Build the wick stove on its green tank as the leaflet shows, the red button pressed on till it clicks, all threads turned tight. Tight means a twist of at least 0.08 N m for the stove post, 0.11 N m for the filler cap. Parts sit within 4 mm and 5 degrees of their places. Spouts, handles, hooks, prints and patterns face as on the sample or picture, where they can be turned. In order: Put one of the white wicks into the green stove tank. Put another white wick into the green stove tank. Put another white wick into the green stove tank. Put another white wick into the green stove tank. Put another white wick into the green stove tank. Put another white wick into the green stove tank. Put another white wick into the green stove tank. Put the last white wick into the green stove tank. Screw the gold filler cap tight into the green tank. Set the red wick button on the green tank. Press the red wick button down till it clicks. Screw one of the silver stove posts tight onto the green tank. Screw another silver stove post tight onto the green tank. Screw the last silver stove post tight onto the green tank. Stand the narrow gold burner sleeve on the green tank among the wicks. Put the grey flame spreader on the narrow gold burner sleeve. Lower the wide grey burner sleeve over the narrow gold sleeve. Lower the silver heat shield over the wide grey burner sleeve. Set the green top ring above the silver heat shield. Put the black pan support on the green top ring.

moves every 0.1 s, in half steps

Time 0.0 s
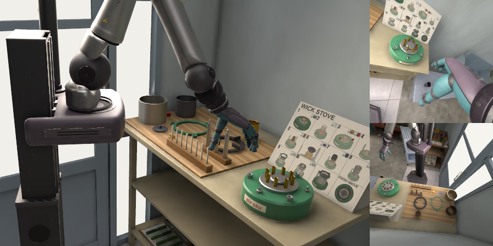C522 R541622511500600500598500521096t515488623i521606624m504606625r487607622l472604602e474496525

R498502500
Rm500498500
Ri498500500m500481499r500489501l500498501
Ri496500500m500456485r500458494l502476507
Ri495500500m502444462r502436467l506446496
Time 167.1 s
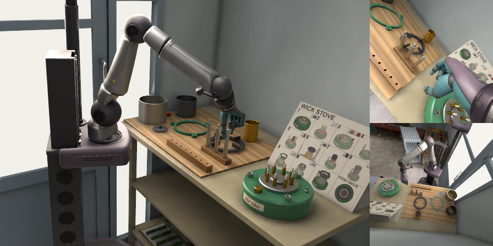C522 R550649604501600499555500584023t515521624i515573626m507543574r491540566l479539559e463557598

R440498639498458500500
R438498639500458500500
R438498639500458500500
R439496637500460498500
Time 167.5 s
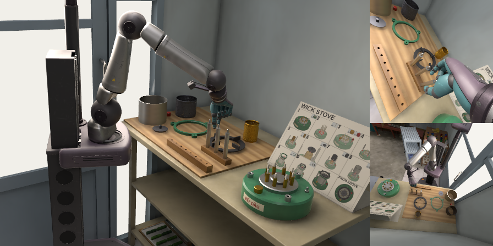C522 R540649626502600499534500594023t515521624i515573626m507543574r491540566l479539559e458555602

R439498637500460498500
R439496637500460498500
R439498637500458500500
R439498637500458500500
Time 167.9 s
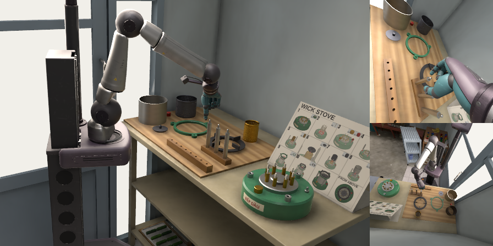C522 R531648648503600499512501599023t515521624i515573626m507543574r491540566l479539559e455554606

R439498637502460498500
R439498637502460498500
R439496637502460498500
R441496637500460498500
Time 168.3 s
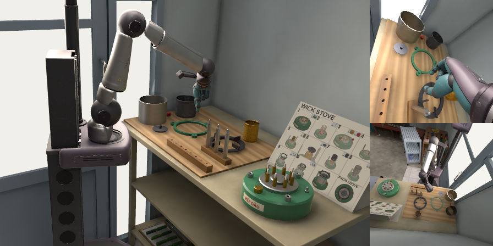C522 R523648667504600500493500600023t515521624i515573626m507543574r491540566l479539559e456554609

R439496637500460500500
R439496637500460498500
R439498637502458500500e540518546
R439498637502458498500e543522553
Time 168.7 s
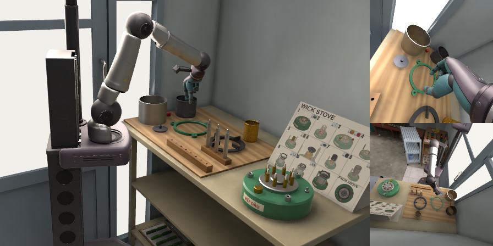C522 R513647692504600501468501595023t515521624i515573626m507543574r491540566l479539559e462556614

R439498637502458498500
R439498637502460498500
R439496635502460498500
R439496635502460498500
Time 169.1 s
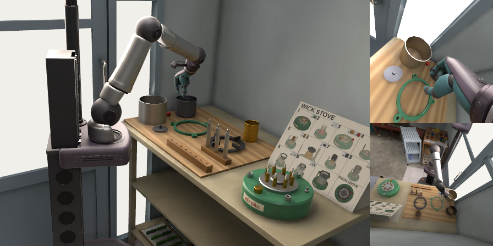C522 R503647714504600502448500585023t515521624i515573626m507543574r491540566l479539559e470561624

R439496637502460498500
R439498637502460498500
R441506635502460498500
R442516633502460498500
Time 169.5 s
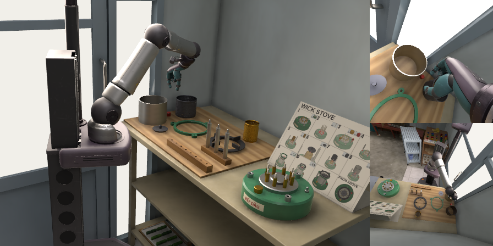C522 R495646734504600504432500573023t515521624i515573626m507543574r491540566l479539559e477569639

R446536622502460500500
R451560607502462500500
R462578578502466500500
R476588548502474498500
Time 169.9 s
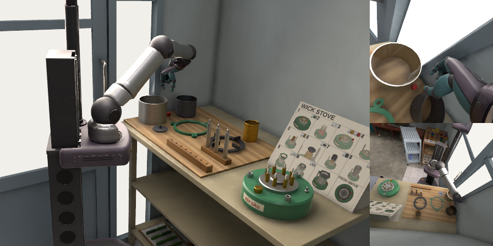C522 R487655753503600505417500556023t515521624i515573626m507543574r491540566l479539559e481583656

R488580522502482498500
R495562507
R498540500
hold
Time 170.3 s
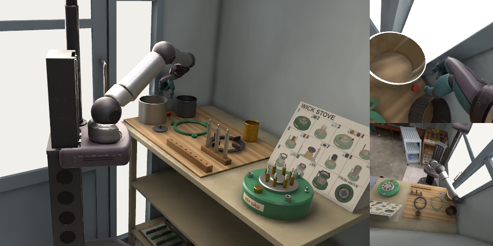C522 R486665755503600506414500551023t515521624i515573626m507543574r491540566l479539559e483590661

R499510496
hold
R498502498
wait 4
R499500494e493496503
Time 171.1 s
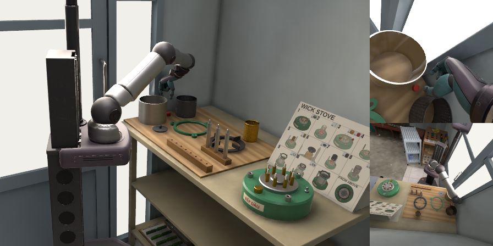C522 R486666755503600506414500551023t515521624i515573626m507543574r491540566l479539559e484590661

hold
hold
hold
hold
hold
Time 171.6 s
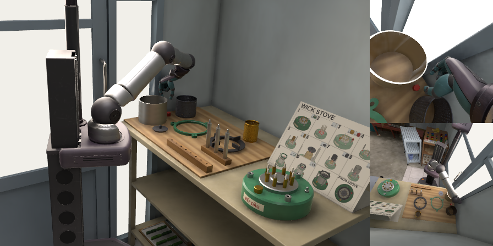C522 R486666755503600506414500551023t515521624i515573626m507543574r491540566l479539559e483590661

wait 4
R500514498
R504530499
R509548498
R511556498
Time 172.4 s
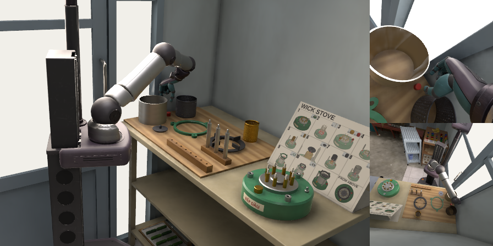C522 R487669755503600506414500551023t515521624i515573626m507543574r491540566l479539559e484591661

R513560498500502500500
R512560500
R511552498
R508540500
